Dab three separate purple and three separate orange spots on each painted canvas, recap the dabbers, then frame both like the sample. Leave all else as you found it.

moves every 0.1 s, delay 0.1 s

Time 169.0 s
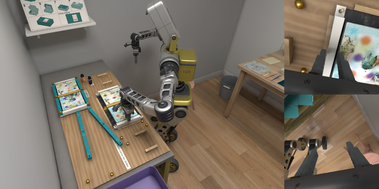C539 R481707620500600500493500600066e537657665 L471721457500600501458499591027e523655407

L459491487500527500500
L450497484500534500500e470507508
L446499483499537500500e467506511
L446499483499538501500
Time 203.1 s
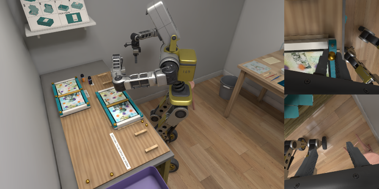C539 R481707620500600500493500600066e537657665 L450718550501600499598499522017e464667480

L500502502500500501500
L499505505
L499509507
L498511506500500501500
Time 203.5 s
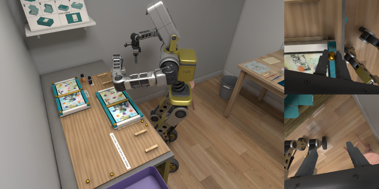C539 R481707620500600500493500600066e537657665 L450720552500600499598500522017e464668481

L499511504
L500510501
L500507500
L499504499
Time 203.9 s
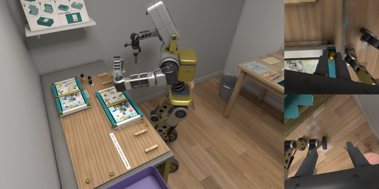C539 R481707620500600500493500600066e537657665 L450724553499600500598501522017e464669482

L500502500
L500501500
hold
hold
L500500500500500500510
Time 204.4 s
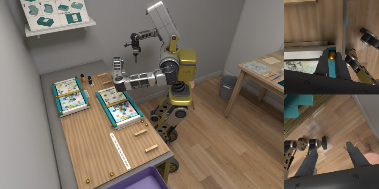C539 R481707620500600500493500600066e537657665 L450725553499600499598501522017e464670482

L500500500500500500507
hold
hold
L500497500
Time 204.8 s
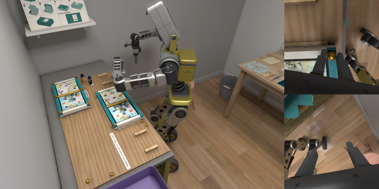C539 R481707620500600500493500600066e537657665 L450725553499600499598501522024e464670482

L500493500
L500490500
L500490499
L500492499
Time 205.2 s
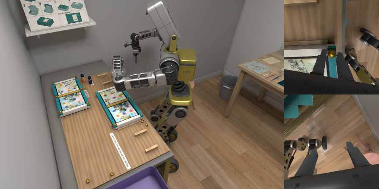C539 R481707620500600500493500600066e537657665 L450721553499600499598501522024e464668482

hold
hold
L500500500500500500476
hold
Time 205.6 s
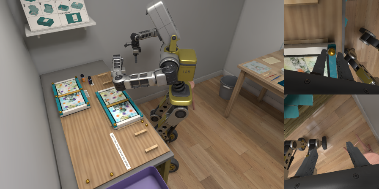C539 R481707620500600500493500600066e537657665 L450720553499600500598501522024e464668482

hold
hold
hold
L500503500
L500506500
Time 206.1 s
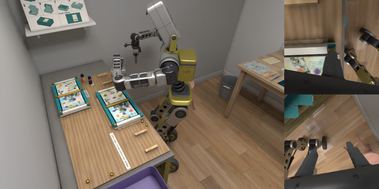C539 R481707620500600500493500600066e537657665 L450720553499600500598501522000e464668482

L500509500
L501511501
L500515500
L501517500
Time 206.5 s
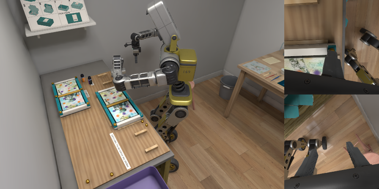C539 R481706620500600500493500600066e537657665 L450721553499600500598501522000e464668482

L501518500500500499500
L501519500
hold
hold
L501513500
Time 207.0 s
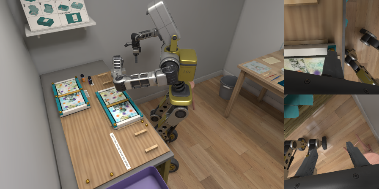C539 R481707620500600500493500600066e537657665 L450721553498600500598502522000e464668482

L501505500
L501490500
L501474498500499500500
L500468488500495500500
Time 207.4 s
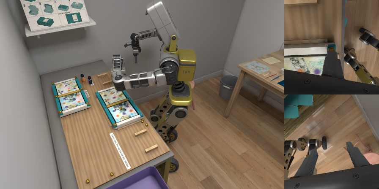C539 R481707620500600500493500600066e537657665 L450716552499600500597501522000e463666482

L501475475500490500535
L501487461499484500500
L502495452499479500500
L502500447499477500500
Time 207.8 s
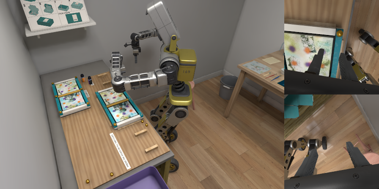C539 R481707620500600500493500600066e537657665 L451709537499600499590501544035e464663467

L502501446499477500500
L502500446499477500500
L502500445499477501500
L502500445498477501500
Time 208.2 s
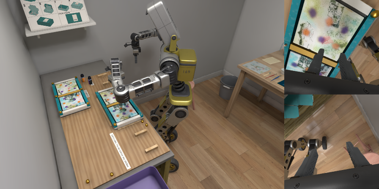C539 R481707620500600500493500600066e537657665 L452709512498600498569503573035e472664445

L502500446498477500500
L502501446499477500500
L502501446499477501500
L502500446499477501500
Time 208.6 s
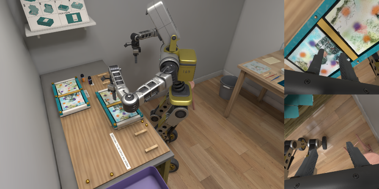C539 R481707620500600500493500600066e537657665 L453709488499600496539504592035e486662427

L501500446499477501500
L501500446499477501500
L502500446499477501500
L502500446499477502500
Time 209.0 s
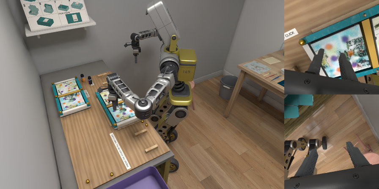C539 R481707620500600500493500600066e537657665 L454709464499600494504506600035e503659414

L502500446499477502500
L502500446499476501500
L502500446499477501500
L502500446499477502500
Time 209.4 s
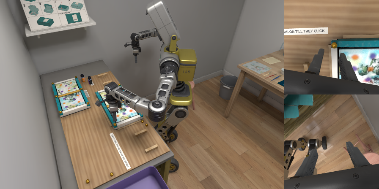C539 R481707620500600500493500600066e537657665 L455709440499600493468507595035e518655408

L502500446499477502500
L502500446499477502500
L501500446498477502500
L502500446498477502500
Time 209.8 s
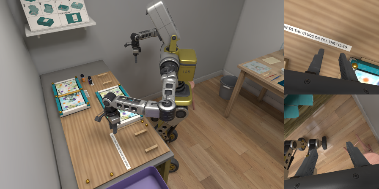C539 R481707620500600500493500600066e537657665 L456709416499600491437506577035e527652407

L502500446499477503500
L502500445499477503500
L502500446499477503500
L502500446499477503500
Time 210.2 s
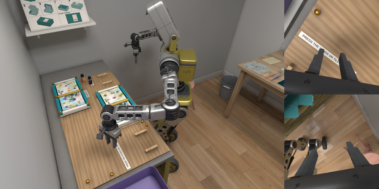C539 R481707620500600500493500600066e537657665 L457709392498599490414504550035e530651406

L502501447499478503500
L501507454499481502500
L500514464499485502500
L500524478499490501500
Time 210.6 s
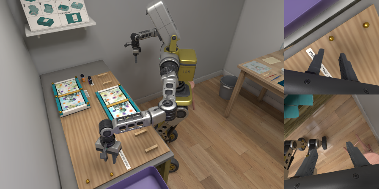C539 R481707620500600500493500600066e537657665 L458712372498599489403501523035e526653407

L499531491
L499527498
L500518500500500500500
L500509500
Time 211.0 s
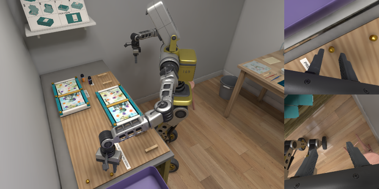C539 R481707620500600500493500600066e537657665 L458723369499599488402501519035e523655407

hold
hold
hold
L500503501
L500507501500500501500
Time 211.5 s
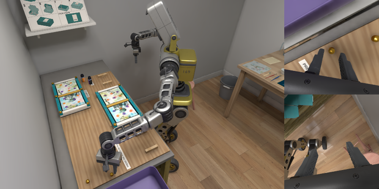C539 R481707620500600500493500600066e537657665 L458724369498599488402501519035e523655407

L499513501
L499517500
L499517500
L500514500
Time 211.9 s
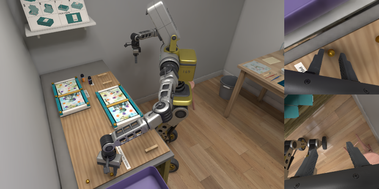C539 R481707620500600500493500600066e537657665 L458731370498599488402500519035e521657408

L500509500
L500505500
L500503500
hold
